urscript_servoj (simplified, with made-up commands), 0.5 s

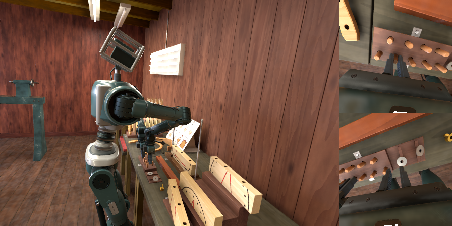R joints 83 -4 -126 107 -113 61 -56, 258 40 90, 5 0 -100, -7 -100 0, 22. L joints 66 54 -125 127 -146 60 -85, 250 214 49, 9 -1 -100, 1 -100 1, 11. Torso joints 472. Base. Camera -55 -1059 653, 35 92 -19, 94 -34 8
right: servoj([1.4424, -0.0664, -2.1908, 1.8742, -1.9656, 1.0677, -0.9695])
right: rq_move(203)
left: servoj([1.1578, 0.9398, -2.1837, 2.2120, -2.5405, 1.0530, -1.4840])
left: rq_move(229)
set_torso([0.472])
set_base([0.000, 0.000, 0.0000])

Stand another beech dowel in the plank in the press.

right: servoj([1.4243, -0.1101, -2.2076, 1.8574, -1.9966, 1.0600, -1.0063])
left: rq_move(254)
